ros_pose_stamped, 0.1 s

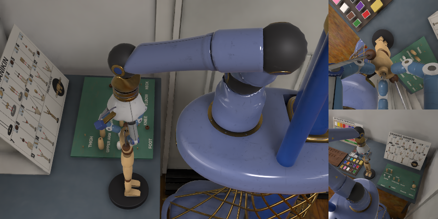R 367 122 292, 0 -1 -100, 37 -93 1, 31, tips 0 -24 132, 21 11 132, -20 11 133. Base. Camera 315 808 1160, -4 -66 -75, -100 1 5
pose: {position: {x: 0.3667, y: 0.1222, z: 0.2918}, orientation: {x: 0.983, y: 0.186, z: 0.001, w: 0.003}}
gripper: {position: 0.0312}
thumb: {thumb_x: 0.0000, thumb_y: -0.0243, thumb_z: 0.1322}
index: {index_x: 0.0209, index_y: 0.0114, index_z: 0.1321}
middle: {middle_x: -0.0197, middle_y: 0.0112, middle_z: 0.1325}
base: {forward: 0.0000, left: 0.0000, turn_left: 0.000}

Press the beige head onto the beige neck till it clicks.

pose: {position: {x: 0.3656, y: 0.1175, z: 0.3136}, orientation: {x: 0.983, y: 0.186, z: 0.001, w: 0.003}}
gripper: {position: 0.0503}
thumb: {thumb_x: 0.0000, thumb_y: -0.0329, thumb_z: 0.1341}
index: {index_x: 0.0289, index_y: 0.0164, index_z: 0.1341}
middle: {middle_x: -0.0288, middle_y: 0.0164, middle_z: 0.1346}
